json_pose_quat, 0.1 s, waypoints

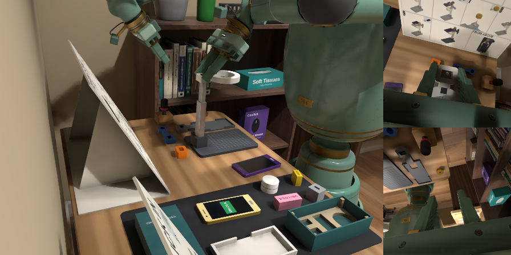R 484 -295 204, -60 1 -80, -1 -100 0, 36. L 459 -64 213, 64 -1 -77, 0 -100 1, 34. Base. Camera 837 647 432, -40 -81 -42, -90 42 5
{"right": {"position": [0.484, -0.295, 0.204], "rotation": [0.003, -0.949, 0.005, 0.315], "gripper": 0.036}, "left": {"position": [0.459, -0.064, 0.213], "rotation": [0.003, 0.940, -0.001, 0.341], "gripper": 0.034}, "base": [0.000, 0.000, 0.000]}

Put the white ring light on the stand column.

{"right": {"rotation": [0.003, -0.947, 0.005, 0.322]}, "left": {"position": [0.459, -0.064, 0.205], "rotation": [0.000, 0.940, -0.008, 0.341], "gripper": 0.022}, "base": [0.000, 0.000, -0.001]}
